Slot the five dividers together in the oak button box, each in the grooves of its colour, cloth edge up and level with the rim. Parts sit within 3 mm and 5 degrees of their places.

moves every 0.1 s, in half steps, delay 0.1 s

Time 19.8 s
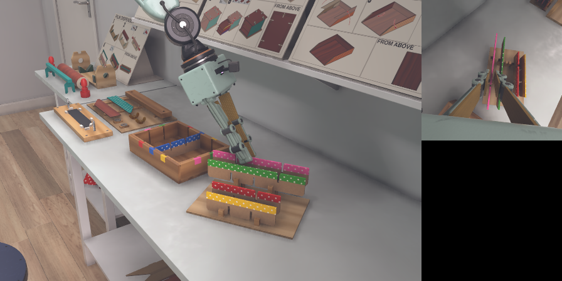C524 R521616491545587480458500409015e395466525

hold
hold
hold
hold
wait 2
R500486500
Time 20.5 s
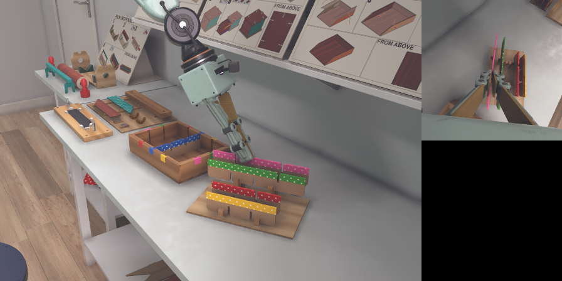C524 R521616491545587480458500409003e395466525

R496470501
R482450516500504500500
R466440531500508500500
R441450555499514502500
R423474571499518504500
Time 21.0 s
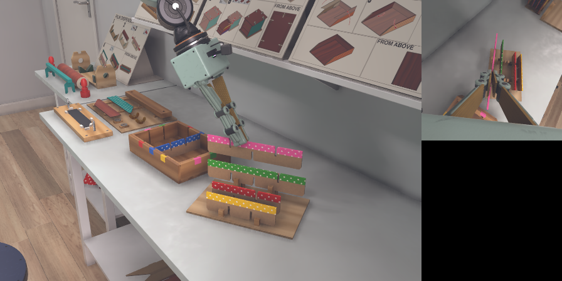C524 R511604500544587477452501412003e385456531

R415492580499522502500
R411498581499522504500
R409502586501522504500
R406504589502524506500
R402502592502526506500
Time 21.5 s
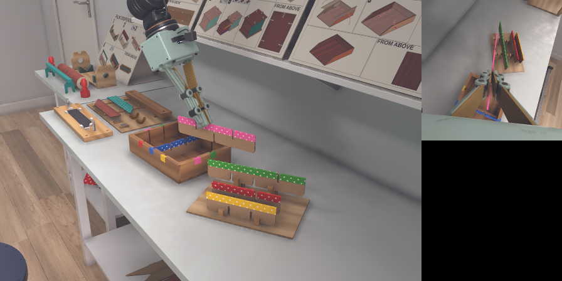C524 R486603523540586469435502424003e373444547

R402506590500526506500
R405512587500524506500
R413524580500522506500
R436534557502516506500
R465538529501508504500
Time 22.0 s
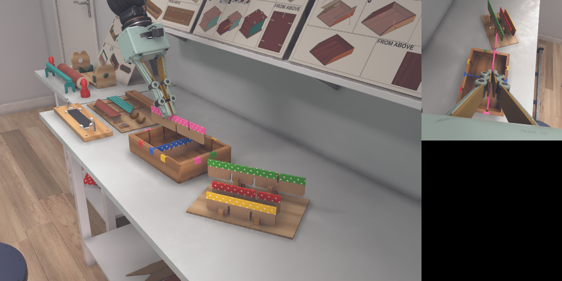C524 R466607542533586461423501436003e367440563

R488536508
R499526502503502503500
R501514502
R501508502
hold
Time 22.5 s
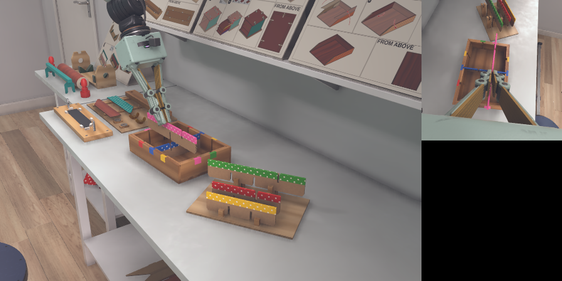C524 R464613543531587462422500438003e370443564

hold
hold
R498504501
R496510501
R499516502
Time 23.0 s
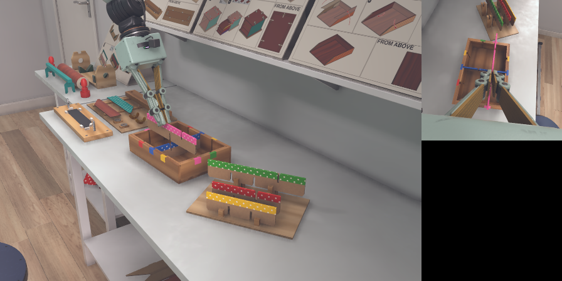C524 R464614544531587462422500438003e371443564

R501518502
R500518500
R500514500500498500500
R500510500
R500506500
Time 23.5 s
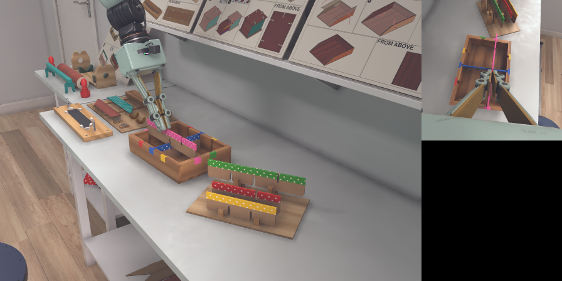C524 R464618544531587462422500437003e374446565

hold
hold
hold
R500512500
R500526500
R500532500
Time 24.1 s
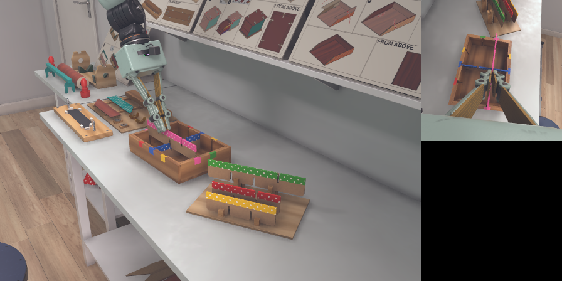C524 R464621544531587462422500437003e376447565

R498530501
R498526501
R500520500
R500512500
R500508500
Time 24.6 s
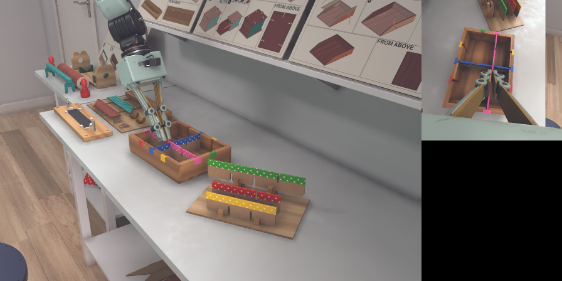C524 R464627544531587462422500437003e380451566

hold
hold
R500504500500500500510
R500504500500500500509
hold
hold
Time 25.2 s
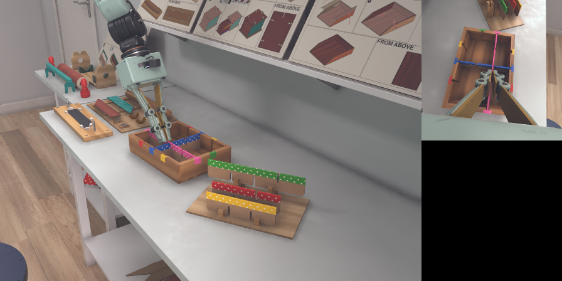C524 R464627544531587462422501437010e380451566

hold
hold
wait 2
R500484500
R499462498
R503430491
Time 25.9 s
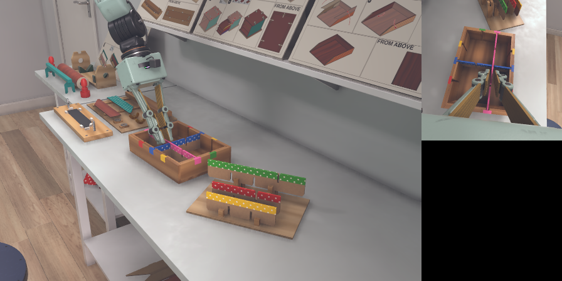C524 R464625544531587462422500437015e378449566

R516412476500496500500
R540428444501490502500
R563458412501486502500
R576486392500482500500
R575492388499482498500
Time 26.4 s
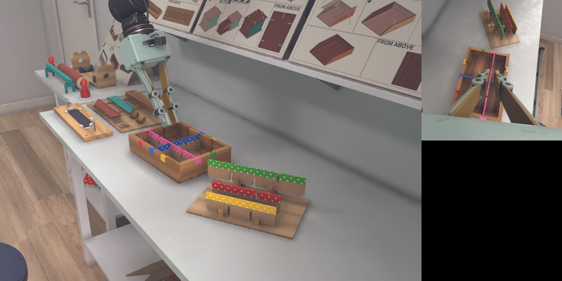C524 R476609526534588466429500429015e372443552

R575498390499482498500
R577500389499480496500
R576500392499480496500
R574498392499482496500
R571498397496484495500
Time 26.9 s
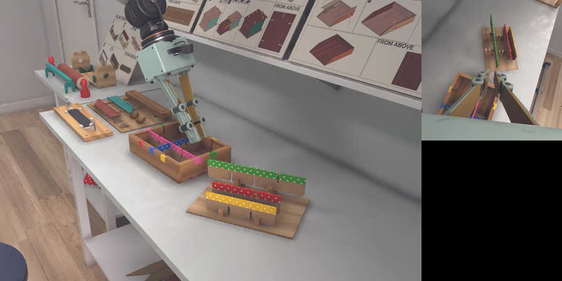C524 R494609501538588473441500419015e380451533

R568498400496484495500
R567500403498484494500
R564500401499484496500
R558504414499486496500
R546508432498490494500
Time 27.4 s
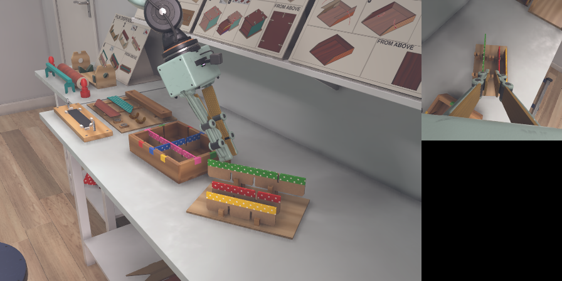C524 R512609475541589479454500411015e388461516

R532512453496492495500
R519514471
R509512487
R503510495499500496500
hold
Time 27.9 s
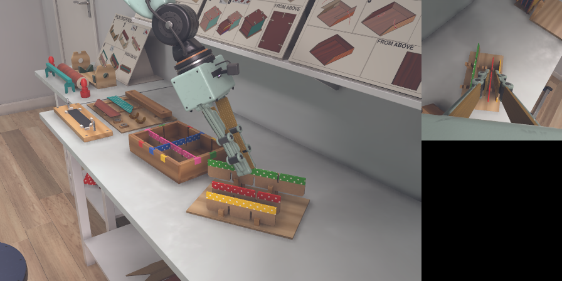C524 R518612466544588480458500409015e391466511

hold
hold
R498518501
R498538501500498500500
R498550501
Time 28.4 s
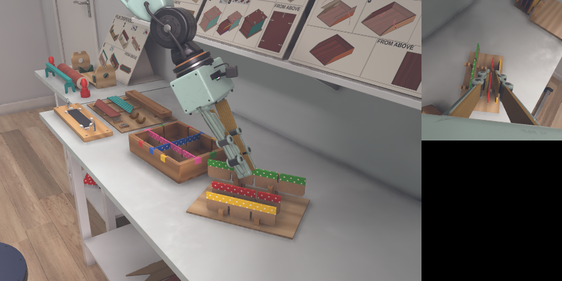C524 R518614466544587480458500409015e393468511

R500546500
R500536500
R500526500
hold
hold
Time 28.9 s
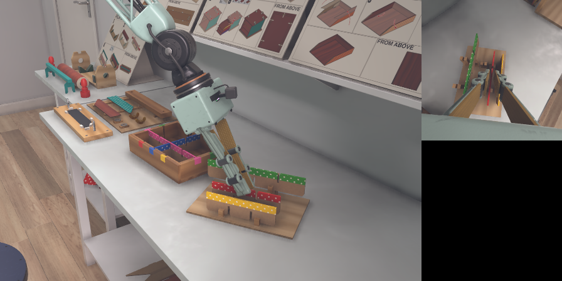C524 R518624466545587480459500409015e396472510

hold
R500500500500500500485
hold
hold
hold
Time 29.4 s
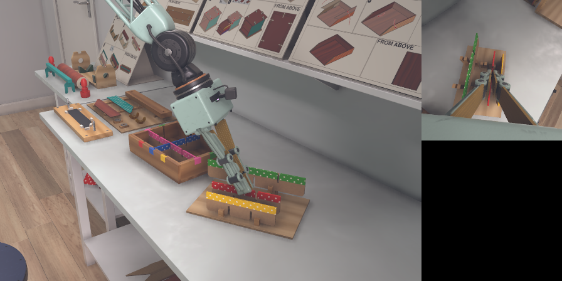C524 R518624466545587480459500409003e396472510

hold
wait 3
R500488500
R500472500
R498442501
R496420507501498502500
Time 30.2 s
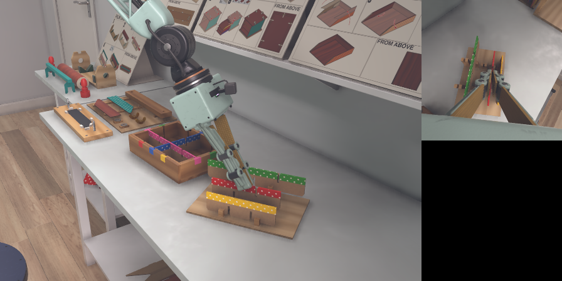C524 R518618466545587480459500409003e393468511

R475416537501486502500
R458432569501474502500
R449458586500470500500
R448484591502468501500
R449498586503466503500
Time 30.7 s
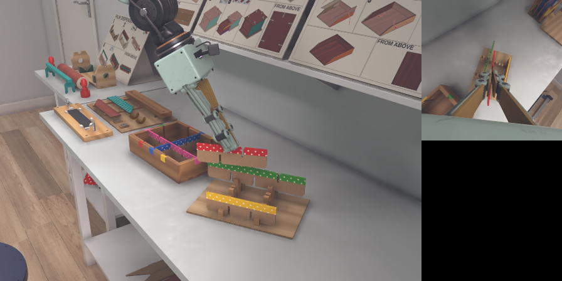C524 R505603486549587490482499402003e379453518

R448500584503466503500
R448502584503468503500
R451502586503468503500
R447502589505466503500
R445502594505464503500
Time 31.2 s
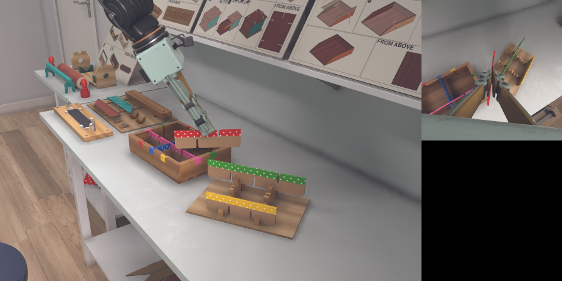C524 R493603506549587503508498400003e371445524

R440502599503460503500
R434502607503458503500
R431502611503458503500
R431504612505458503500
R435510609505458503500
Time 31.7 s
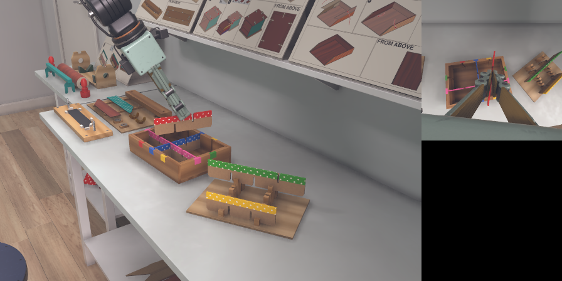C524 R475602535545587519543498410003e363438532

R442522599505460503500
R453532579503468503500
R473540543503482503500
R491536517503492503500
R497528503
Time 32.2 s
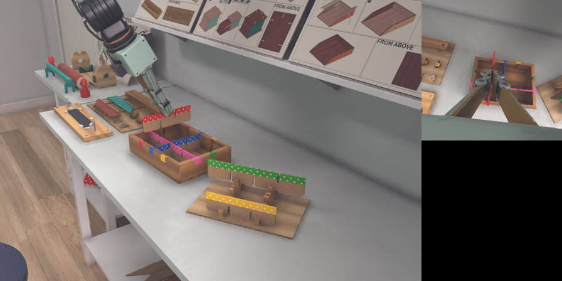C524 R465611552538587530562500422003e365439536

R498516501
R499508498
R500504500
hold
hold
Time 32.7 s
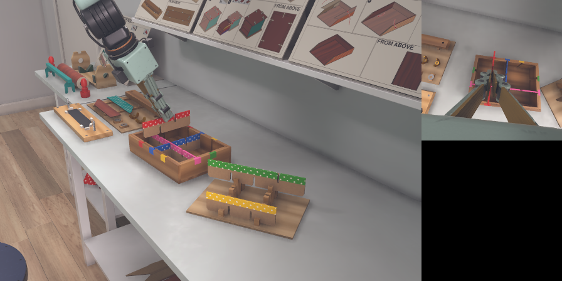C524 R465612552538587530562500422003e367441535

hold
R498506499
R495510497500498500500
R497514497
R498516499
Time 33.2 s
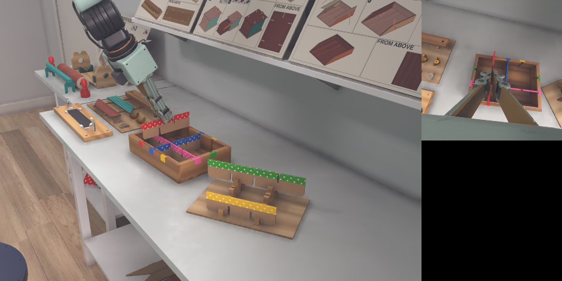C524 R464615551538587531563500422003e368441535

R500518500
R500516500
R500510500
R501506502
hold
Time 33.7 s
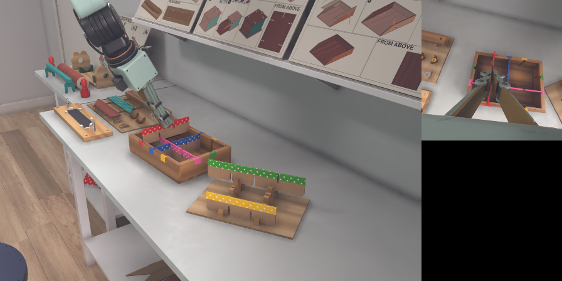C524 R464618551538587530563500422003e371443534

hold
hold
R500512500
R500526500
R500534500502500499500
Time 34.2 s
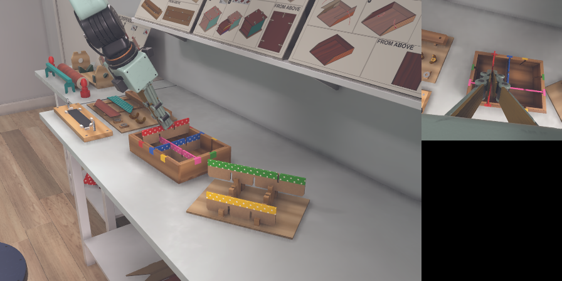C524 R464622551538587531563500422003e373445534

R500532500
R500528500
R498522501
R500514500
R500508500
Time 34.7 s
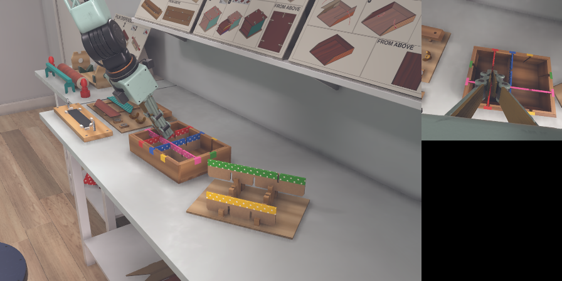C524 R464627551538587531563500422003e378449533

hold
hold
R500506500500500500510
R500506500500500500509
hold
hold
